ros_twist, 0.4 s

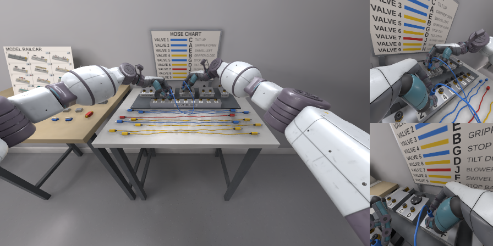R 1045 3 915, -19 66 -72, 96 27 -1, 2, tips 24 43 152, 27 76 155, 9 56 78. L 931 92 920, -27 -66 -70, -93 37 0, 4, tips 23 -41 152, 25 -73 154, 9 -56 78. Base. Head 0 40. Camera 254 0 1272, 77 0 -64, 0 -100 0

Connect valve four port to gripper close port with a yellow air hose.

right_twist: {linear: {x: 0.001, y: -0.005, z: 0.006}, angular: {x: 0.00, y: 0.00, z: 0.00}}
right_gripper: {position: 0.005}
right_thumb: {thumb_x: -0.003, thumb_y: -0.007, thumb_z: -0.001}
right_index: {index_x: -0.002, index_y: -0.001, index_z: 0.000}
right_middle: {middle_x: 0.000, middle_y: -0.003, middle_z: 0.011}
left_twist: {linear: {x: 0.001, y: 0.004, z: 0.007}, angular: {x: 0.00, y: 0.00, z: 0.00}}
left_gripper: {position: 0.006}
left_thumb: {thumb_x: -0.003, thumb_y: 0.001, thumb_z: -0.001}
left_index: {index_x: -0.003, index_y: -0.003, index_z: 0.001}
left_middle: {middle_x: 0.000, middle_y: 0.004, middle_z: 0.015}
cmd_vel: {linear: {x: 0.000, y: 0.000}, angular: {z: 0.000}}
head: {pan: 0.00, tilt: 0.00}
